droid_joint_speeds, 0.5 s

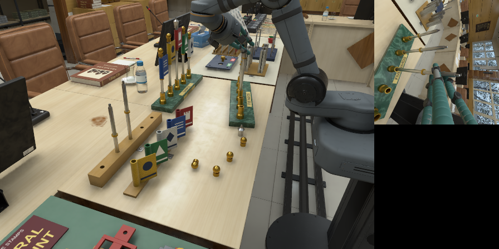R joints -13 20 20 96 -90 114 -35, 443 -233 262, -42 -74 -52, 21 -64 74, 27. Torso joints 631. Base. Camera 293 848 535, 30 -80 -52, -93 -36 0

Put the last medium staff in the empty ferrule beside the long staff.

[0.00, 0.00, 0.00, 0.00, 0.00, 0.00, 0.00, 0.70, 0.000, 0.000, 0.000, 0.000]
